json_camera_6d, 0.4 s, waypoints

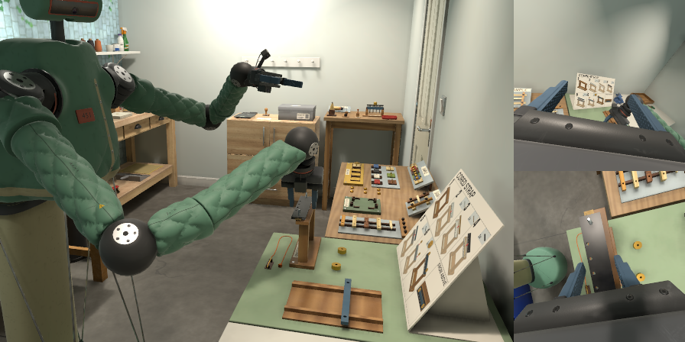R 132 92 1289, 8 78 61, 97 7 -21, 53. L 101 -287 1453, 73 26 -63, -66 5 -75, 110. Base. Camera 597, 1 -96 -27
{"right": {"position": [0.132, 0.092, 1.289], "rotation": [0.210, -0.616, 0.759, 0.974, 0.067, -0.215], "gripper": 0.053}, "left": {"position": [0.101, -0.287, 1.453], "rotation": [0.164, -0.965, -0.204, -0.660, 0.047, -0.750], "gripper": 0.110}, "base": [0.000, 0.000, 0.000]}

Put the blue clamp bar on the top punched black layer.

{"right": {"position": [0.128, 0.065, 1.260], "rotation": [0.214, -0.625, 0.750, 0.973, 0.070, -0.220], "gripper": 0.053}, "left": {"position": [0.102, -0.287, 1.453], "rotation": [0.163, -0.965, -0.206, -0.660, 0.048, -0.749], "gripper": 0.110}, "base": [0.000, 0.001, 0.000]}
